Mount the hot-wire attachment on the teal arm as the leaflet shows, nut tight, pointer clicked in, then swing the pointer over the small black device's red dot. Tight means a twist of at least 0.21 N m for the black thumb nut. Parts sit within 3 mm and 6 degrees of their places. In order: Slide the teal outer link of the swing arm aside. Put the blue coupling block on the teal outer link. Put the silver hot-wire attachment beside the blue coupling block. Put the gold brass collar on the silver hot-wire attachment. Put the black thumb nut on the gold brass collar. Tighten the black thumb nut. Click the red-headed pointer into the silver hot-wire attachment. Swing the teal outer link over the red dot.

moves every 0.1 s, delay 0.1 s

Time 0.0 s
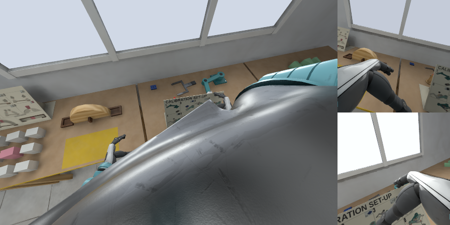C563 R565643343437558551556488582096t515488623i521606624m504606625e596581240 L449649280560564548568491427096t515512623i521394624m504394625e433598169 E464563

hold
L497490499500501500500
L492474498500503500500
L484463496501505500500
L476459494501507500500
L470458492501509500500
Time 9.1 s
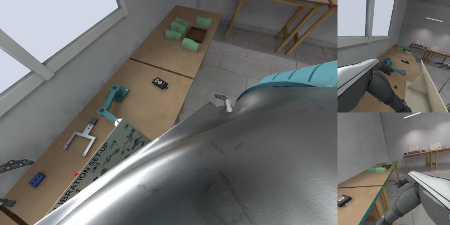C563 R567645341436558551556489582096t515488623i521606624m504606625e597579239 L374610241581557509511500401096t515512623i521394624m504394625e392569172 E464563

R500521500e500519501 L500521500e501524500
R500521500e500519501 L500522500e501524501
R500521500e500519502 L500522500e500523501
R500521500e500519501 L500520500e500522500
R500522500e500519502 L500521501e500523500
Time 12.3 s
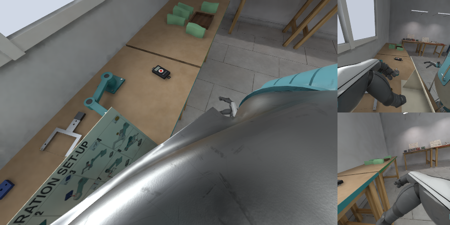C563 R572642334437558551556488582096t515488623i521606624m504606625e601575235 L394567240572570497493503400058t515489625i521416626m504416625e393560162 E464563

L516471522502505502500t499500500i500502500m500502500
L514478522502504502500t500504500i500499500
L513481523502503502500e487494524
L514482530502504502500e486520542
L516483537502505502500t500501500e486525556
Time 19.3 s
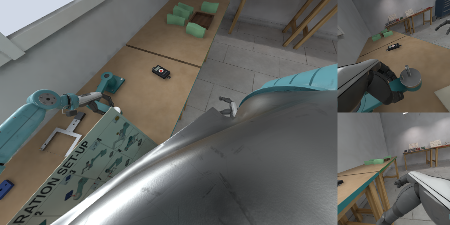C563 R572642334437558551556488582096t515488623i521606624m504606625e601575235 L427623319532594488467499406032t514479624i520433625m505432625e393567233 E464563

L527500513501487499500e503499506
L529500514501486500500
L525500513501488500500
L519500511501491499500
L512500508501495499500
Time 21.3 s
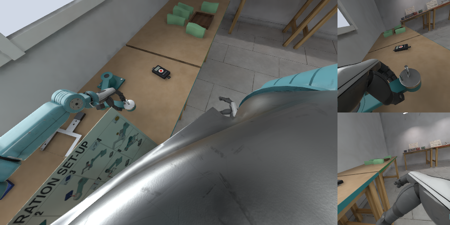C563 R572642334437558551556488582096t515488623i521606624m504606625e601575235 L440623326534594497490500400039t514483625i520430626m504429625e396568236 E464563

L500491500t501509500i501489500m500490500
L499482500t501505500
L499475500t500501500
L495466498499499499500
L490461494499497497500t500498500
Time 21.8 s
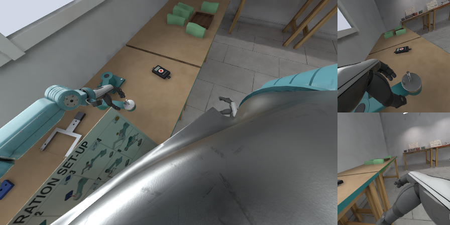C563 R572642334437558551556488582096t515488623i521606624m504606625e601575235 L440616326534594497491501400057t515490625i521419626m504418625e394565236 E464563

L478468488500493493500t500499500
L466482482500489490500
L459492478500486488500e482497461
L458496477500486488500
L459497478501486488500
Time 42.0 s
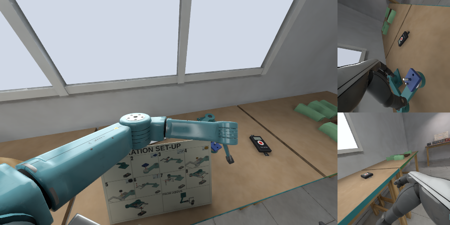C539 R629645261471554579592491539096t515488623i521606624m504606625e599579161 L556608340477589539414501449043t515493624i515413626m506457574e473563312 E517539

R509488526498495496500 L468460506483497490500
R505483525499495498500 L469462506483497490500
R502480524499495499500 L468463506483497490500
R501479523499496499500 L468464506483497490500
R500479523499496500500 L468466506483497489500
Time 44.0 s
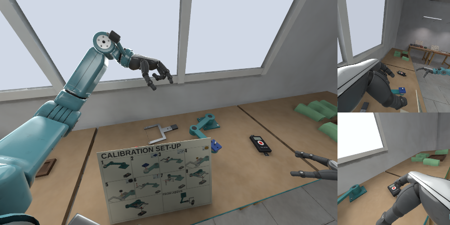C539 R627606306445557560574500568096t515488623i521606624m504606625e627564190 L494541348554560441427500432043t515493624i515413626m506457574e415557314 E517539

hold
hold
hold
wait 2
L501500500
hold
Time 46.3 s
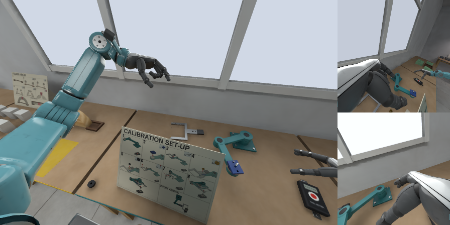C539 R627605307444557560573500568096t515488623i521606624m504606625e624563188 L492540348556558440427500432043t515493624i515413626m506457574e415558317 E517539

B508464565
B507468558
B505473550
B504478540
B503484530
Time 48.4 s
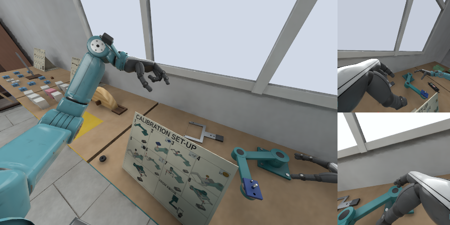C539 R626607303444557560573500568096t515488623i521606624m504606625e623569187 L491542345556557440427500432043t515493624i515413626m506457574e416562312 E517539

Re493527499 L500507499e504515505
L500500499501500500500
L499498499
hold
hold
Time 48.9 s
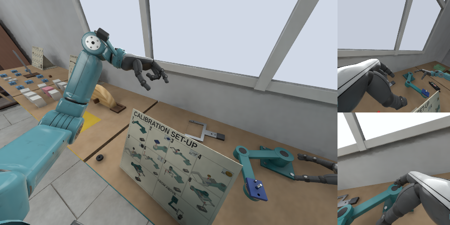C539 R625605301444557560573500568096t515488623i521606624m504606625e620575184 L490540342556558441427500432043t515493624i515413626m506457574e417564313 E517539

hold
R487497514496497496500t500505501i500495501m500495500
R475494528492495492500t500510501i500490501m500489500
R469492538489494489500t500511501i500488501m500488500
R467493540488493488500t500513500i500488500m500488500
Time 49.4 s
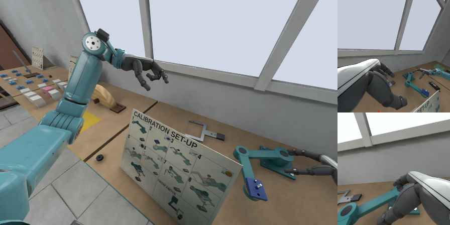C539 R619604308446566553570500572088t515495624i521598626m504599625e622575190 L490540342556558440427500432043t515493624i515413626m506457574e417564312 E517539

R466494541489493487500t500512500i500489500m500488500
R465497542489492486500t500508500i500495500m500493500
R464500543490492486500t500510500i500494500m500496500
R464501543490492486500t500502500i500499500m500498500
R463504542490493486500t500504500i500497500m500498500
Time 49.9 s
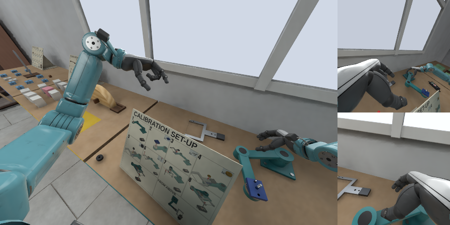C539 R601604329459586530559500581060t515511624i521585626m504586625e620582221 L490540342556558440427500432043t515493624i515413626m506457574e417564312 E517539

R463506542491493485500t501516498i500489499m500493499
R463510542492492485500t500501500i500499500m500499500
R463512541492492485500t500497500i500501500m500499500
R464516540492493485500
R465519539493493485500t500496500
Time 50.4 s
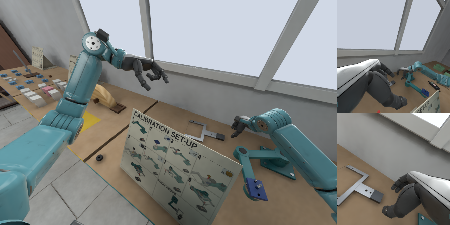C539 R582609350481598510548500588053t515514624i521582625m504583625e605581253 L490540342556558440427500432043t515493624i515413626m506457574e417564312 E517539

R468524535494494487500
R473528529496495489500
R483528519498496493500
R492524510499498496500
R498515503
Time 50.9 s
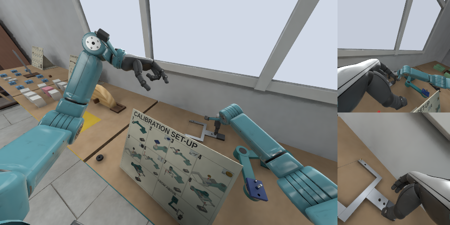C539 R570621365500600500539500592056t515512624i521582625m504583625e584576272 L491540342556558440427500432043t515493624i515413626m506457574e417564312 E517539

hold
hold
hold
R500508499
R499515499
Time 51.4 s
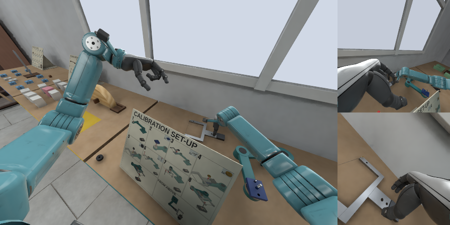C539 R570624365500600500539500592056t515512624i521582625m504583625e582577272 L490540342556558440427500432043t515493624i515413626m506457574e417564312 E517539

R498518499
R498515500
R499512499
R500509499
R500505500
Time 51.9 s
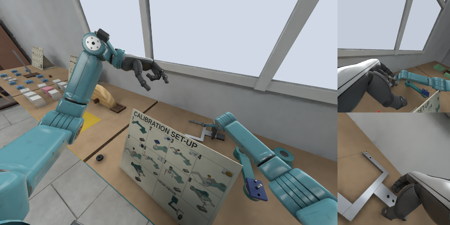C539 R569632364500600500539500592056t515512624i521582625m504583625e580579271 L490540342556558440427500432043t515493624i515413626m506457574e417564312 E517539

R500502500
hold
hold
Rt500505500i500495500m500495500
hold
Rt500505500i500495500m500495500
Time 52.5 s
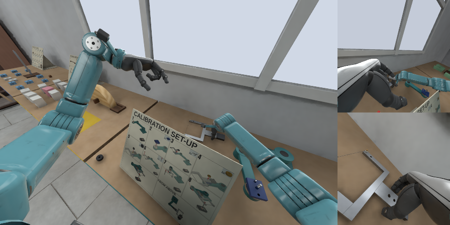C539 R569633364500600500539500592052t515513624i521581625m504580625e580579271 L490540342556558440427500432043t515493624i515413626m506457574e417564312 E517539

Rt500504500i500495500m500495500
Rt500504500i500495500m500495500
Rt500504500i500495500m500495500
Rt500504500i500495500m500498500
R500501500t500504500i500494500m500501500
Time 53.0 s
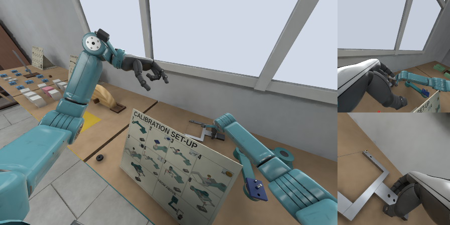C539 R569633365500600500539500592040t515519624i521574626m504574625e580579271 L490540342556558440427500432043t515493624i515413626m506457574e417564312 E517539

Rt500504500i500497500m500501500
Rt499500500m500499500
Rt500510498i500492498m500495499
Rt501521495i500485496m500492498
Rt503528491i499480494m500490497
R500497500
R500490500t503528491m500490497
R500477500500499500500i500480495
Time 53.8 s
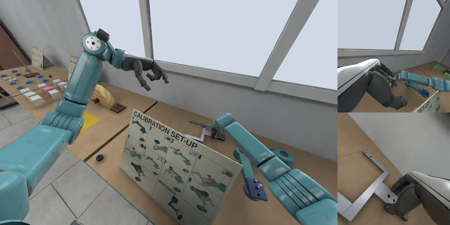C539 R569632364500600500539500592034t515523624i521572625m504572625e580579271 L490540342556558440427500432043t515493624i515413626m506457574e417564312 E517539

R501464498500497500500e516490500
R503458493500492500500e523489497
R506460487500487500500e529492491
R508464483500483501500e531494487
R509470481499481501500e530494485
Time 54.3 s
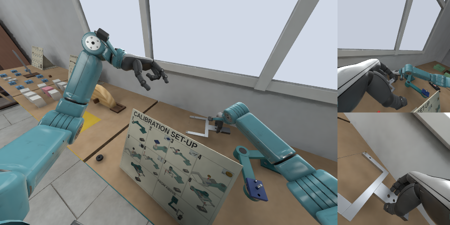C539 R571615360500600500526500596034t516523624i522571626m504572625e589576269 L490540342556558440427500432043t515493624i515413626m506457574e417564312 E517539

R510474479499480500500e529494484
R511476476500480500500e529494481
R512478472500480501500
R513479469499481501500
R514481466499481500500
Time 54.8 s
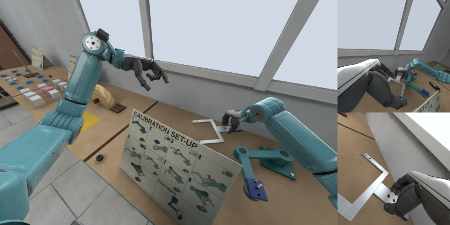C539 R576603348500600500491500600034t516523624i522571626m504572625e604573260 L490540342556558440427500432043t515493624i515413626m506457574e417564312 E517539

R515481465500480500500
R516482463499480501500
R517483462499481501500
R516484461499481500500
R513485461499480500500
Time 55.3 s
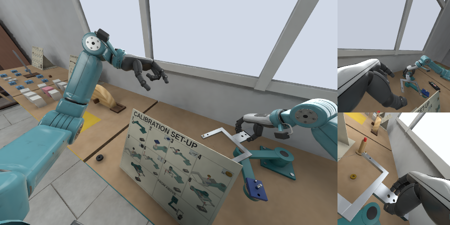C539 R584594329500600500458500591034t516523624i522571626m504572625e617570246 L490540342556558440427500432043t515493624i515413626m506457574e417564312 E517539

R510487462499480501500
R507488464500480501500
R504490464499481500500
R500492465499481500500
R495495467499480501500
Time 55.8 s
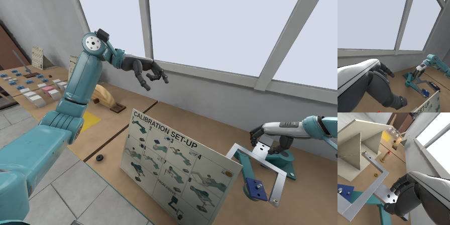C539 R588588310501600499429501571034t516523624i522571626m504572625e625566233 L490540342556558440427500432043t515493624i515413626m506457574e417564312 E517539

R490497469499480501500
R485499470499481500500
R482502471499481500500
R481506472500481500500
R482511473500482500500
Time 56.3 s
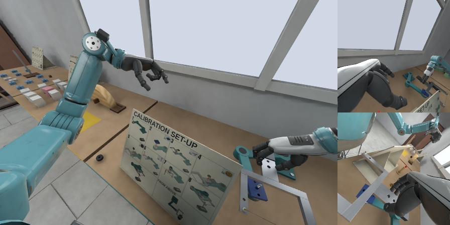C539 R581589294501600499409502542034t516523624i522571626m504572625e627566226 L490540342556558440427500432043t515493624i515413626m506457574e417564312 E517539

R485514478499485501500
R490515487499491501500
R495512494499496500500
R498506498
hold
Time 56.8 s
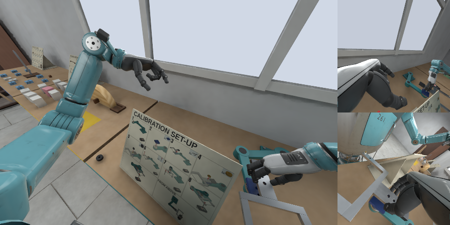C539 R576596286501600499403502525034t516523624i522571626m504572625e627568222 L490540342556558440427500432043t515493624i515413626m506457574e417564312 E517539

hold
hold
R500499501499500501500
R500501502498500503500
R500503502497500503500
R500503501
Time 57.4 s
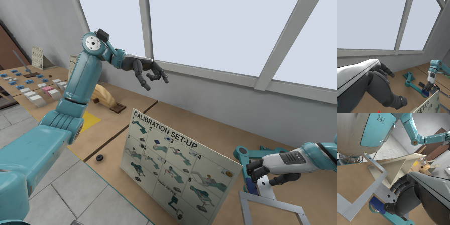C539 R576596286499600497403500525034t516523624i522571626m504572625e627569223 L490540342556558440427500432043t515493624i515413626m506457574e417564312 E517539

R500502500
R500503500
R500504500
R500504500
R500504500
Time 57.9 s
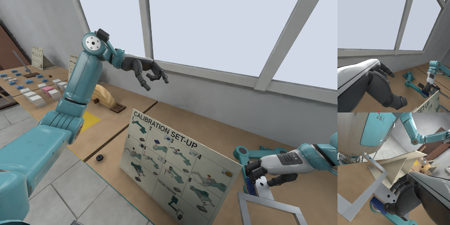C539 R576599287498600496403500525034t516523624i522571626m504572625e626570223 L490540342556558440427500432043t515493624i515413626m506457574e417564312 E517539

R500504500
R500504500
R500504500
R500504500
R500504500
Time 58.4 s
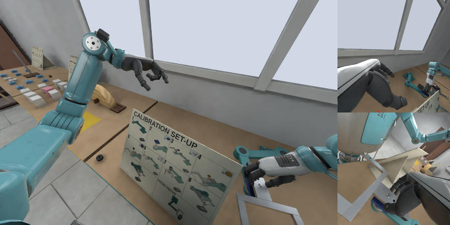C539 R576602287498600495403500525034t516523624i522571626m504572625e626571222 L490540342556558440427500432043t515493624i515413626m506457574e417564312 E517539

R500504500
R500504499
R499504500
R499503500
R500502500
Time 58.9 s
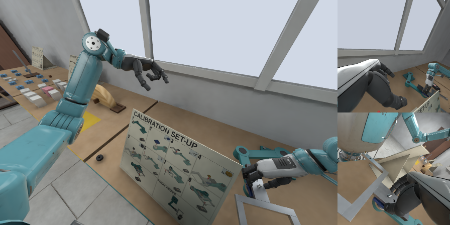C539 R576604287498600496403500525034t516523624i522571626m504572625e626572222 L490540342556558440427500432043t515493624i515413626m506457574e417564312 E517539

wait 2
R500502500t501514497i499490498m501495499
R500502500500499500500t500499500i500499500m500499500
Ri500501500m500501500
R500502499500500500500t500499500i500502500m500502500
Rt500499500i500502500m500503500
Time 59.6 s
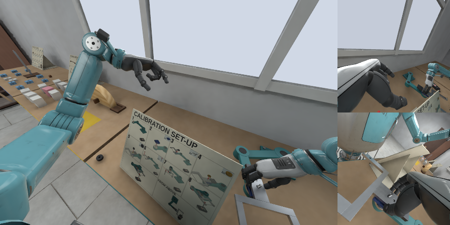C539 R576605287498600496403499524038t516520624i522573626m504573625e626572222 L490540342556558440427500432043t515493624i515413626m506457574e417564312 E517539

Rt500498500i500503500m500503500
R500500500t500491500i500508500m500508500
Rt500490500i500508500m500508500
R500497500t500493500m500505500
R500493500t500498500i499502499
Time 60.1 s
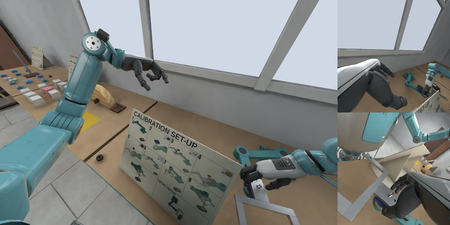C539 R576605286498600496403499524054t516512624i522581626m504582625e626572221 L490540342556558440427500432043t515493624i515413626m506457574e417564312 E517539

R500488500
R500485501
R497483505
R493483508e499495514
R494489507
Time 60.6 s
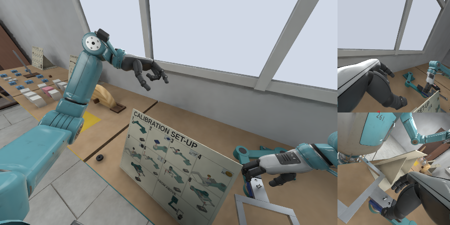C539 R575598288498600496403499524056t515511624i521582625m504582625e626570224 L490540342556558440427500432043t515493624i515413626m506457574e417564312 E517539

R498496503
hold
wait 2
Rt500499500i500501501m500499500
Rt500494501i499507502m500490497
Rt500486501i497515501m501471480
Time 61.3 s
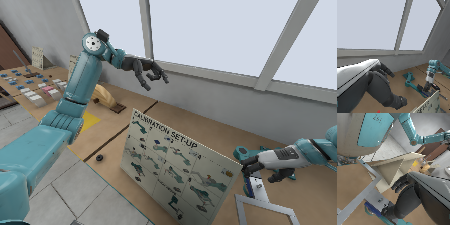C539 R574596289498600496403499524056t515511624i521583625m504582625e626569226 L490540343556558440427500432043t515493624i515413626m506457574e417564312 E517539

Rt500481499i495517499m502465461
Rt500483498i496515497m502474459
hold
Ri499504499
Rm500499494
